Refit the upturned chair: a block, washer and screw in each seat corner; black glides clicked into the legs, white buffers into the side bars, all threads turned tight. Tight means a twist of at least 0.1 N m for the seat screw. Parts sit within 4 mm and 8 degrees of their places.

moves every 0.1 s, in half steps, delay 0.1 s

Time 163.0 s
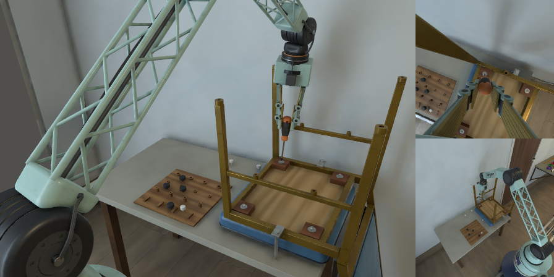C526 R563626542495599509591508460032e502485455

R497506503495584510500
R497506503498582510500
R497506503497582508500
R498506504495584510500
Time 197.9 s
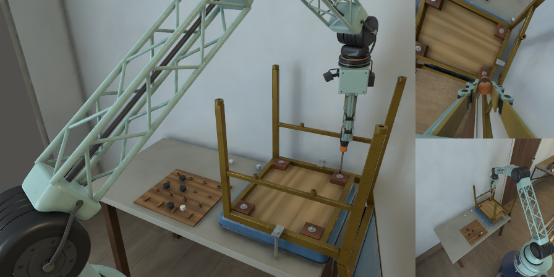C526 R609625514507599508529490595032e521489440

R499506499503540503500
R497506497504562504500
R497506497504574504500
R497506497503578506500
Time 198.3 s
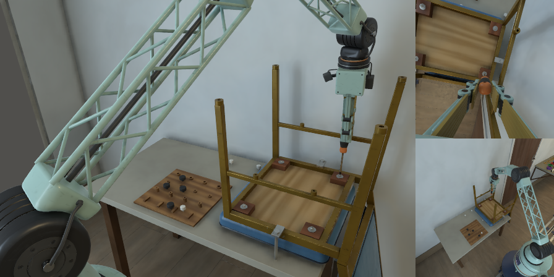C526 R609626514507599507552490585032e521489440

R497506497505578506500
R497506497505580506500
R497506500505580506500
R496506501503580506500
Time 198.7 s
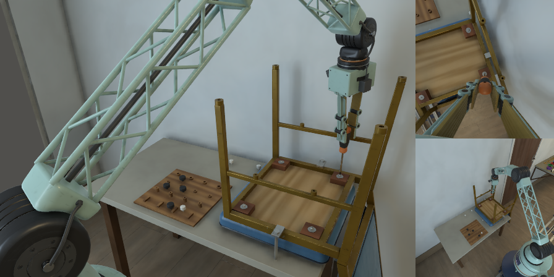C526 R608626513507600506591491542032e521489440

R494506500504580504500
R496506498505582506500
R496506498505584506500
R497506503505584506500
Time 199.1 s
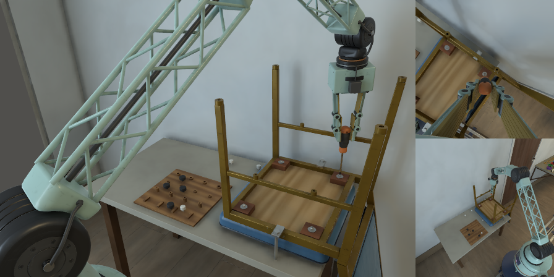C526 R607626513506600505598495483032e521489441

R496506504503584506500
R497506503504584507500
R497506503505584506500
R497506503505584506500
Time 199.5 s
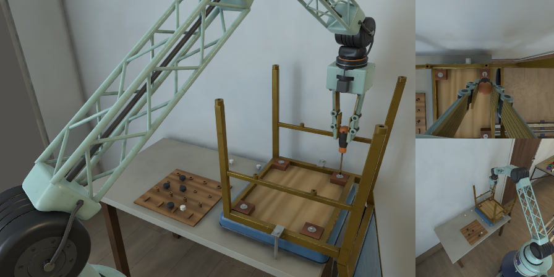C526 R606626514504600505569501428032e521490441

R498506504504584507500
R500506506504582507500
R498506504505582506500
R498506504505584506500
